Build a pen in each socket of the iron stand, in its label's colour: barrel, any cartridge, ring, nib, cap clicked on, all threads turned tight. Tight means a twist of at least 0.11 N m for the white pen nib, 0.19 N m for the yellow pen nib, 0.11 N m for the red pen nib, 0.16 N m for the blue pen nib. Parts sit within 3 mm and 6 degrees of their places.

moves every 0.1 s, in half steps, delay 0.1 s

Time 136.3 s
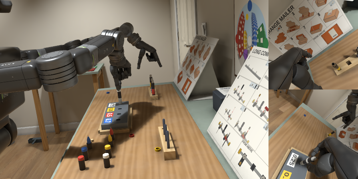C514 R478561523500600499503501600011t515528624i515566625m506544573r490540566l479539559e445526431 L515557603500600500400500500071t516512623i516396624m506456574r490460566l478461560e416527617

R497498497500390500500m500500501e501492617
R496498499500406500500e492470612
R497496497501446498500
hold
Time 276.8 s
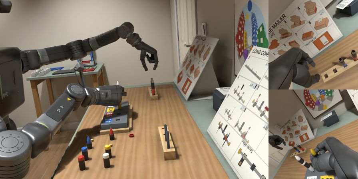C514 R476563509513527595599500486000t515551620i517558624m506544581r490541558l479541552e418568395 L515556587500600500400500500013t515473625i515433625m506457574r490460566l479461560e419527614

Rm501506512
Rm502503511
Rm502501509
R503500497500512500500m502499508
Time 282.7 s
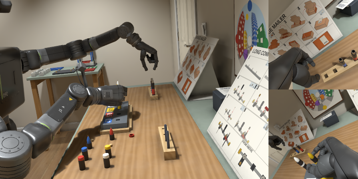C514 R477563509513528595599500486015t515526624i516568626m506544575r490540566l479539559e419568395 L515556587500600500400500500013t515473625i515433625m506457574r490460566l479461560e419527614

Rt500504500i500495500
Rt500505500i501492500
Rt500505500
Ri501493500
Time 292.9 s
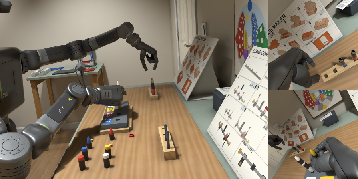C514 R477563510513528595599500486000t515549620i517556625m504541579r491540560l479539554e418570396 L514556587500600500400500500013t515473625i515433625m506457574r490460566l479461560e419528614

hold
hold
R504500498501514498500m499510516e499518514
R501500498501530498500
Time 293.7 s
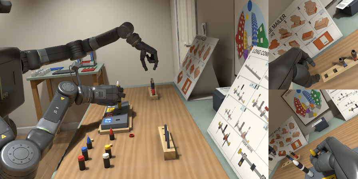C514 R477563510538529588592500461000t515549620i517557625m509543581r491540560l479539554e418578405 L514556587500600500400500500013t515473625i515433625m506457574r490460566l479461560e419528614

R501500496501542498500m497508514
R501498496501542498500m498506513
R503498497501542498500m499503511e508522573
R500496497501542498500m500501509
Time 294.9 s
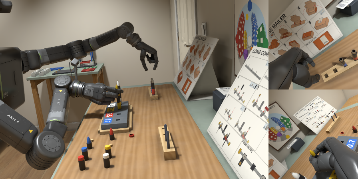C514 R479564509586528543545500411000t518548621i517554624m507540580r491540560l479539554e421589443 L515557587500600500400500500013t515473625i515433625m506457574r490460566l479461560e419527614

hold
Rt502524485i503480491m499501505
Rt500499500i500501501m500501501
Rt500497499i500502501
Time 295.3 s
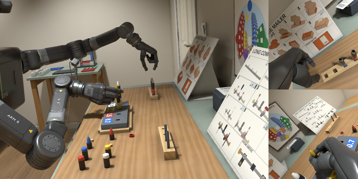C514 R479564509586528543544500410000t518547621i517554624m507540580r491540560l479539554e421589443 L515556587500600500400500500013t515473625i515433625m506457574r490460566l479461560e419527614

Rt500497499i500503500
Rt500498499
Ri500502500
Rt499488502i499509501m499501499r500500502l500500502
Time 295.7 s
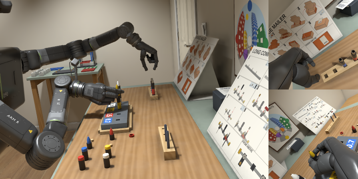C514 R479563508586528542544500410000t518542621i517558625m507540580r491540560l479539554e421589443 L515556587500600500400500500013t515473625i515433625m506457574r490460566l479461560e419527614

Rt498484503l500500503
Rt498486503i499506500m499503495l500500503
Rt499494502i499503500r500500502l500500504
Rt499499501l500500502
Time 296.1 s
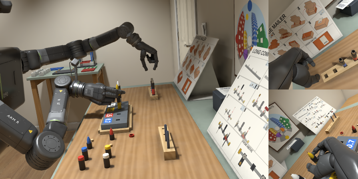C514 R479564508586528542544500410012t516527624i516566625m506542576r491540562l479539557e421589443 L515556587500600500400500500013t515473625i515433625m506457574r490460566l479461560e419527614

Rr499500502l500500502
Rm500500499r499500502
hold
Rr500500502
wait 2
R499498494500470500500
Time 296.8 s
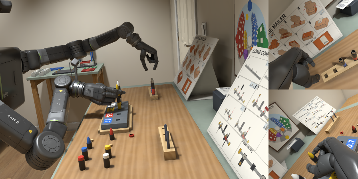C514 R479564508586528542544500410014t515527624i516567625m506543574r490540566l478539559e421589443 L514556587500600500400500500013t515473625i515433625m506457574r490460566l479461560e419527614

R501498493500438500500e492494386
R499498489500422500500
R496496492501420498500e488458349
R497498497500418500500e488440355
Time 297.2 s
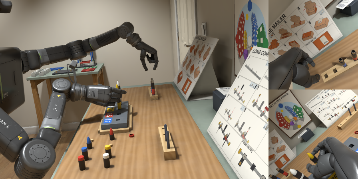C514 R479564508562528573576500435014t515527624i516567625m506543574r490540566l478539559e419587425 L515556587500600500400500500013t515473625i515433625m506457574r490460566l479461560e419527614

R498498499500418500500
R501496498500418500500e500400385
R500494497501424498500
R501492493503452500500
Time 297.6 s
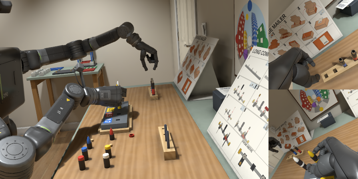C514 R477564510514529595599500485014t515527624i516567625m506543574r490540566l478539559e418573399 L515556587500600500400500500013t515473625i515433625m506457574r490460566l479461560e419528614

R501492493
hold
hold
hold
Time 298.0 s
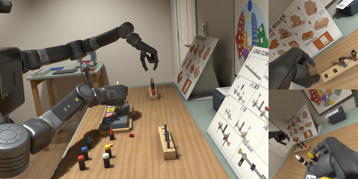C514 R477563509500528596600500500014t515527624i516567625m506543574r490540566l478539559e420563393 L514556587500600500400500500013t515473625i515433625m506457574r490460566l479461560e419528614

Rt500505500i500496500
hold
Rt500505500i500496500
Rt500504500i500496500
Rt500504500i500496500
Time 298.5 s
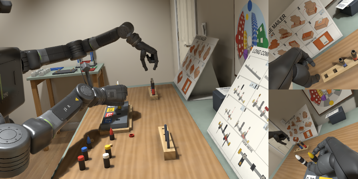C514 R477563509500528596600500500007t515531624i516564626m506543574r490540566l478539559e420562393 L515556587500600500400500500013t515473625i515433625m506457574r490460566l479461560e419527614

Rt500504500i500495500
Rt500504500i500495500
Rt500504500i501495500
Rt500504500i501495500
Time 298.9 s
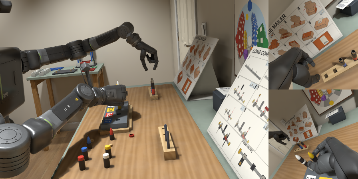C514 R477563509500528596600500500000t515536624i516558626m506543574r490540566l478539559e420562393 L515556587500600500400500500013t515473625i515433625m506457574r490460566l479461560e419527614

Rt500504500i501495500
Rt500501500i500497500
Rt502523490i504476488m500500498r500501499l501500499
Rt506543473i509457470m500500497r500500497l501500497
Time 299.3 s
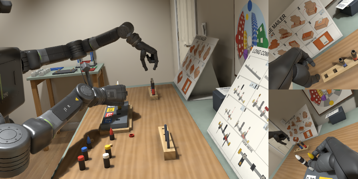C514 R477563509500528596600500500000t515537625i516556627m506543574r490540566l478539559e420562393 L515556587500600500400500500013t515473625i515433625m506457574r490460566l479461560e419527614

Rt510553457i513452454m500500497
Rt510550459i512456458m500500497r500500497
Ri508466473m500494504r500500498l501500498
Rt513545462i508465474m500499509
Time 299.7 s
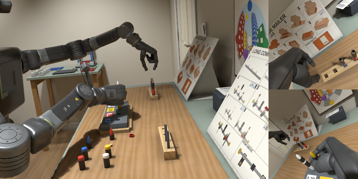C514 R476563510500528596600500500000t512546621i517551623m506543571r490540563l479539557e420562393 L514556587500600500400500500013t515473625i515433625m506457574r490460566l479461560e419527614

Rm499504514
Rm499506515
Rm499507515
Ri508461473m500508515
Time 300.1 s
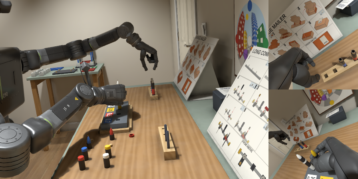C514 R476563510500528596600500500000t512549620i517555624m506541575r490540561l479539555e420562393 L514556587500600500400500500013t515473625i515433625m506457574r490460566l479461560e419527614

Rm500508516
Rm499508516
hold
Rm498509516
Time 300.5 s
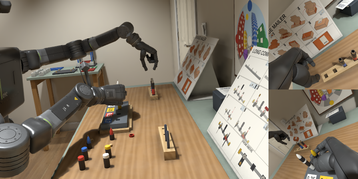C514 R476563510500528596600500500000t513549620i517555624m507541577r490540561l479539555e420562393 L514556587500600500400500500013t515473625i515433625m506457574r490460566l479461560e419528614

hold
Rm501509516
R505500497
hold
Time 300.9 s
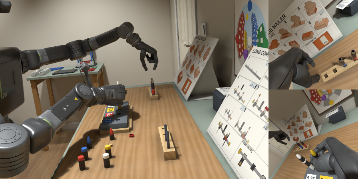C514 R476563509500528596600501500000t513549620i518556624m504541578r490540561l479539555e420562393 L514556587500600500400500500013t515473625i515433625m506457574r490460566l479461560e419528614

R504502498500506500500
R504502498500522500500
R503502500501534498500
R501502498501540498500m497509516
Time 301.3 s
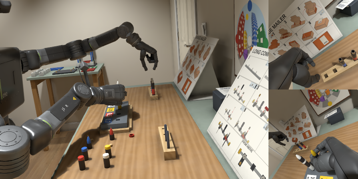C514 R476563509506528596600500494000t513549620i517556624m508541578r490540561l479539555e419566394 L514556587500600500400500500013t515473625i515433625m506457574r490460566l479461560e419527614

R503502497501542498500m497509516e493560551
R503502497501542498500m498510515
R503500497501542498500m501510515
R503498497503542500500
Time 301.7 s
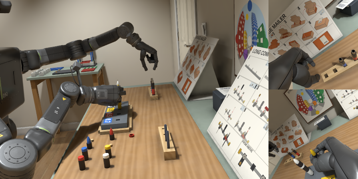C514 R477563510532529590594500467000t514549620i518556624m503543581r490540561l479539555e418578404 L514556587500600500400500500013t515473625i515433625m506457574r490460566l479461560e419528614

R503498497501540498500m503508514e505536568
R503498497501540498500m502506512
R501498496501542498500m503504511
R501498496501542498500m503502510e506522576
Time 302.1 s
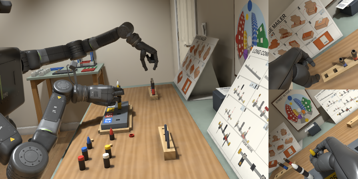C514 R478564510555529579582500443000t515549620i518556624m502545582r490540561l479539555e418586417 L514556587500600500400500500013t515473625i515433625m506457574r490460566l479461560e419528614

R501498496500542497500m502499508
R499498494501542498500m503497506
R498498496501544498500m503495504e506506576
R498498496501544498500t507543463i507463475m503493503
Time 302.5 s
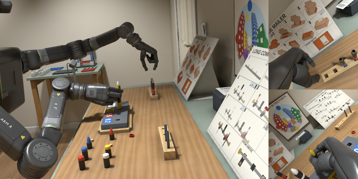C514 R479564509574529561563500423000t517548621i518553623m507544582r490540561l479539555e419589432 L515557587500600500400500500013t515473625i515433625m506457574r490460566l479461560e419527614

R497498497503542497500
R497498497504542498500
R497496497503534500500
R498496496501518498500e506494528
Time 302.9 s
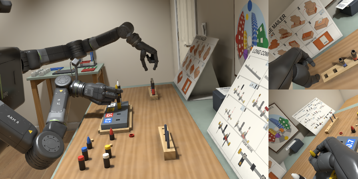C514 R479564508589528537539499408000t518547621i518551622m510539578r490540561l479539555e420589447 L514556587500600500400500500013t515473625i515433625m506457574r490460566l479461560e419527614

hold
hold
hold
Rt504535474i505473483m497501507
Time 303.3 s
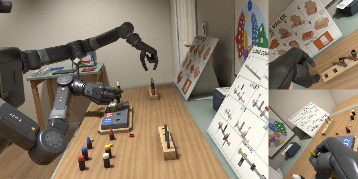C514 R479564508591528530532499405000t519548620i518552623m510538578r490540561l479539555e420589450 L514556587500600500400500500013t515473625i515433625m506457574r490460566l479461560e419527614

Rt500512493i501491496m499501503
Rt500498499i500502501m500501501
Rt500496499i500503501
Rt500496499i500503501
Rt500497499i500503500
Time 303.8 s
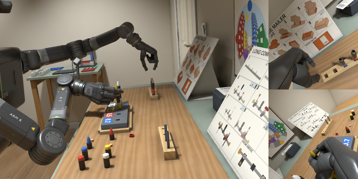C514 R479564508591528530531500405000t518544620i517555624m510539578r490540561l479539555e420589450 L515556587500600500400500500013t515473625i515433625m506457574r490460566l479461560e419527614

Rt500492501i500507501m500501500r500500501l500500501
Rt498485503i498510501m498502499r500500502l500500502
Rm498504497r500501503
Rt497491503i498505501m498503498r500501503l500500502
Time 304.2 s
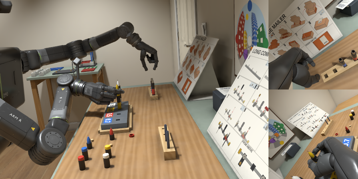C514 R479563508591528530531500405001t518535621i517562625m509540578r490540562l479539556e420589450 L515556587500600500400500500013t515473625i515433625m506457574r490460566l479461560e419527614

Rm498502498r500500502l500500502
Rt499499501r500500502
Rl500500501
Rl500500501
hold
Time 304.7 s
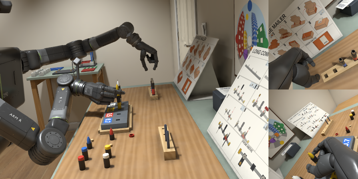C514 R479563508591528530531500405014t515526624i515567626m506543575r490540566l479539559e420589450 L514556587500600500400500500013t515473625i515433625m506457574r490460566l479461560e419527614

hold
R498464499t500504500i500497500e523476506 L498500470
R497428497499498502500t501512497i502487496m500501498r500500499l500500499e531466519 L498504442
R499398494491490508500t500501500i500498500m500501499r499500500l501500500e527464530 L497508418
R503386487479480517500t500505499i501493498r500500499e522466536 L496510409
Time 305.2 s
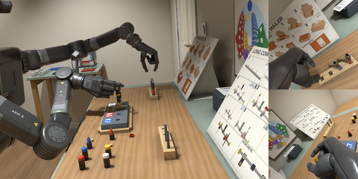C514 R479554508591529531532499405004t516533623i516560624m506544574r490540566l479539559e424585452 L515557580500600500400500500013t515473625i515433625m506457574r490460566l479461560e421528613

R508382473471472520500t502518494i503482493m500500498r500500498l500500498e526460531 L495510404
R517392457468468523500t500501500i500499500m500500501r500500501l500500501e528458520 L495510407
R529432431466468524500t499493502i498511503r500500501l500500501e533460468 L499508422
R539474410466468524500t499490503e532468418 L499504440
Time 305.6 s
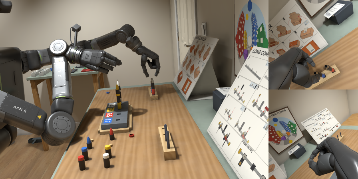C514 R482533502577549540552488415000t516538622i517554623m506544574r490540566l479539559e429577458 L514560561500600500400500500013t515473625i515433625m506457574r490460566l479461560e426528607

R541512397466468524500e517488393 L499502466
R541530397466466524500e504494380 L497498485
R542542400466466524500e495490375
R542542403467468525500e487486385
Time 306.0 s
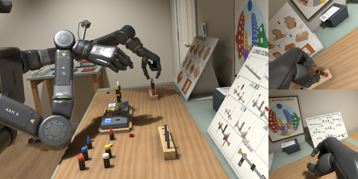C514 R491537482558571541572479434009t515530624i515564625m506544575r490540566l479539560e433573438 L515561555500600500400500500013t515473625i515433625m506457574r490460566l479461560e429528603

R542542403467468525500
R542544403467466525500
R542546403466466526500
R544544404467468525500
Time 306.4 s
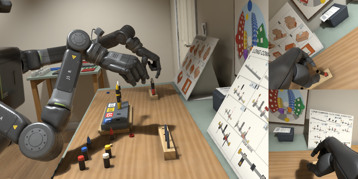C514 R499547462535588532589480458010t515530624i515564625m506544575r490540566l479539560e430570417 L515561555500600500400500500013t515473625i515433625m506457574r490460566l479461560e429528603

R544542404466468524500
R542544406466468524500
R541544407466468524500
R541544410468468523500
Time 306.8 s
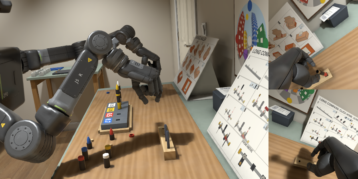C514 R508557442512598515598490484010t515530624i515564625m506544575r490540566l479539560e428564406 L515561555500600500400500500013t515473625i515433625m506457574r490460566l479461560e429528603

R534536422475476518500
R525528440484484510500
R512514466492492504500
L497498500
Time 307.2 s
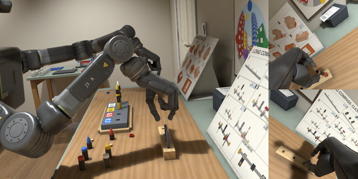C514 R514565427500600501600500500010t515530624i515564625m506544575r490540566l479539560e429558402 L515561555500600500400500500013t515473625i515433625m506457574r490460566l479461560e429528603

hold
hold
hold
hold
hold
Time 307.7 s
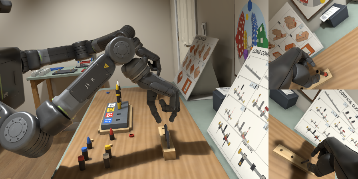C514 R514565426500600500600500500010t515530624i515564625m506544575r490540566l479539560e429558401 L515561555500600500400500500013t515473625i515433625m506457574r490460566l479461560e429528603

R497498503
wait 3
R497498500
hold
hold
L497518500
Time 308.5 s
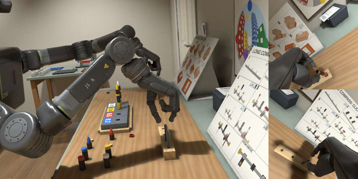C514 R514565427500600500600500500010t515530624i515564625m506544575r490540566l479539560e429558401 L515561555500600500400500500013t515473625i515433625m506457574r490460566l479461560e429528603

L497540500
L497546503
L497534503
L497520500
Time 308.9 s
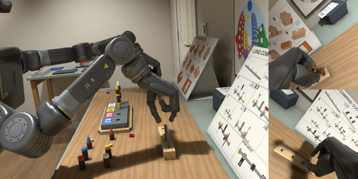C514 R514565427500600500600500500010t515530624i515564625m506544575r490540566l479539560e429558401 L515568556499600500400499500013t515473625i515433625m506457574r490460566l479461560e428531604

hold
hold
hold
Lt500494500i500505500
hold
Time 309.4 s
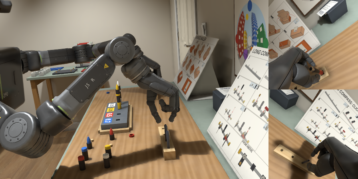C514 R514565427500600500600500500010t515530624i515564625m506544575r490540566l479539560e429558401 L514570555500600500400500500013t515473625i515433625m506457574r490460566l479461560e428532604

Lt500494500i500505500
Lt500494500i501505500
Lt500494500i501505500
Lt500498500i500502500
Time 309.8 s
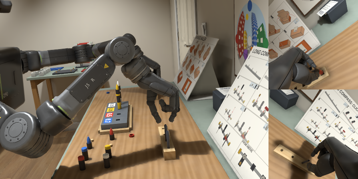C514 R514565427500600500600500500010t515530624i515564625m506544575r490540566l479539560e429558401 L514570555500600500400500500003t515466625i516439626m506457574r490460566l479461560e428532604

Lt500495498i500505498l500500499
Lt501491496i501509496m500500497r500500497l501499498
Lt501488496i502512496l501500497
Lt501488496m500500497r500500497l501499497
